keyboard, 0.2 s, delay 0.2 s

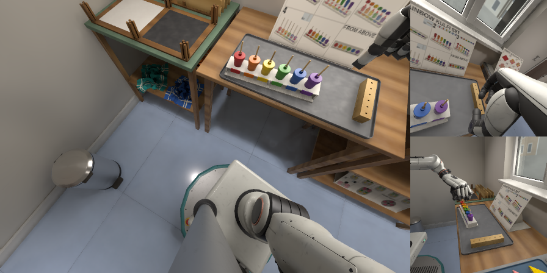R 458 312 352, 9 100 5, 88 -10 46, 15, tips 24 41 155, 25 93 157, 9 62 105, -14 57 94, -30 55 84. Base. Camera 550, 0 93 37, 100 0 0

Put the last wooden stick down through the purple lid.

esc
